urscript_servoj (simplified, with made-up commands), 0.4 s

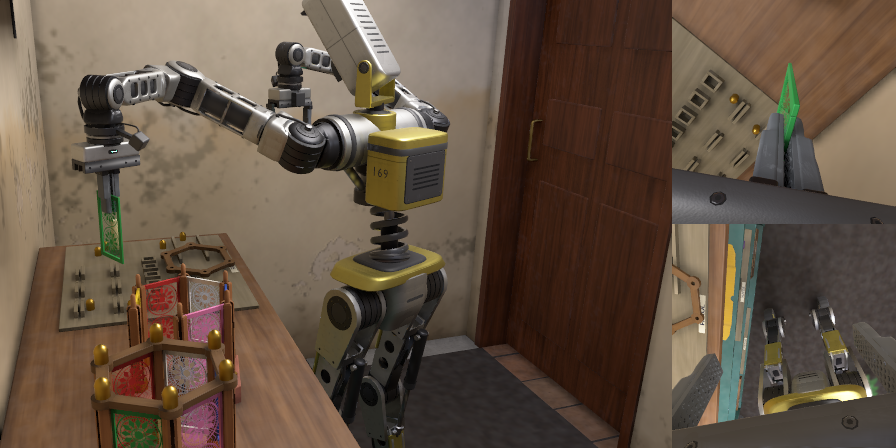R joints 113 13 -80 99 114 -101 89, 341 9 331, 0 0 -100, 0 -100 0, 110. L joints 118 28 74 93 66 90 60, 122 628 285, 0 0 -100, -9 100 0, 3. Torso joints 468. Base. Camera -1016 1147 633, 68 -67 -30, -69 -72 3
right: servoj([1.9659, 0.2349, -1.4007, 1.7202, 1.9983, -1.7578, 1.5588])
right: rq_move(0)
left: servoj([2.0616, 0.4954, 1.2995, 1.6219, 1.1473, 1.5712, 1.0520])
left: rq_move(247)
set_torso([0.468])
set_base([0.000, 0.000, 0.0000])

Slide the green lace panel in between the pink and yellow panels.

left: servoj([2.2191, 0.7070, 1.0869, 1.4976, 1.1010, 1.6315, 1.0160])
left: rq_move(246)
set_base([0.000, 0.000, -0.0005])
